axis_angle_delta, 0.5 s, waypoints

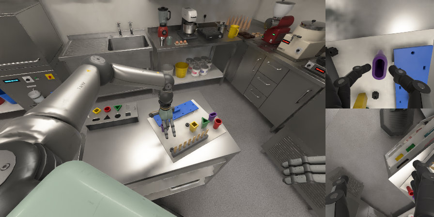R 378 -305 366, 0 0 -100, 0 100 0, 126, tips 0 -75 145, 23 74 147, 0 74 147, -23 74 147. L 566 227 88, -3 -1 -100, 73 68 -3, 35, tips 0 28 145, 23 -103 129, 0 -25 147, -23 -102 129. Base. Head 25 47. Camera 128 33 751, 61 29 -74, 43 -90 0

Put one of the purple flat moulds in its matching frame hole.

right position: 0.0 0.1 0.0; rotation: -0.42 -0.91 -0.04 0.1
left position: 0.0 -0.1 -0.7; rotation: 0.58 -0.81 -0.05 0.3; gripper: 2.8; thumb: 0.0 -0.4 0.0; index: 0.0 0.0 0.0; middle: 0.0 0.5 -0.1; ring: 0.0 -0.1 0.0
base: 0.0 0.0 -0.1
head: -0.1 0.0
